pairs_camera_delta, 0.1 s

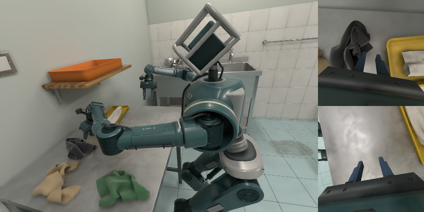R -79 -55 1067, -3 100 1, -96 -3 29, 46. L -399 166 834, -44 74 51, 42 -33 84, 28. Base. Camera 1330, -10 -90 -42

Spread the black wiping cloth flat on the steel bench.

R: position x=+0 y=+0 z=+0 | L: position x=-14 y=+5 z=+7 rotation rx=+2.3 ry=-4.3 rz=-3.1
